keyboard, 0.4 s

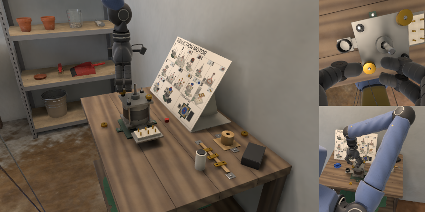R -129 385 858, -1 100 -5, 14 -5 -99, 28, tips 0 -27 160, 15 23 160, -15 23 160. Base. Camera 542, 0 47 88, 100 0 0

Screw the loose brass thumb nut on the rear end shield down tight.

> a4 f8 w3 i1 q4 x2 thumb 0 1 -1 B 0 0 -0.1
